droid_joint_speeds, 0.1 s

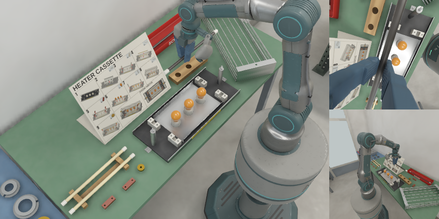R joints -8 7 109 2 62 -84, 483 67 267, 3 3 -100, -100 -2 -3, 12. Torso joints 173. Base. Camera -171 858 1347, 41 -41 -82, -72 -69 -2

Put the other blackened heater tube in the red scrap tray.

[0.38, 0.41, -0.55, 0.10, 0.03, -0.44, 0.91, 0.000, 0.000, 0.000, 0.00]
